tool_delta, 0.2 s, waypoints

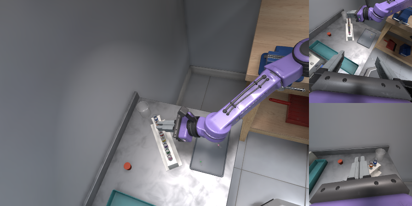R -124 724 340, -90 35 26, 26 -7 96, 5. L 4 623 -4, -5 67 74, 100 2 4, 94. Camera 884, -17 84 51, 98 20 0

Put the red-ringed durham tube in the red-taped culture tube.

R492498515500515508501 L500500500
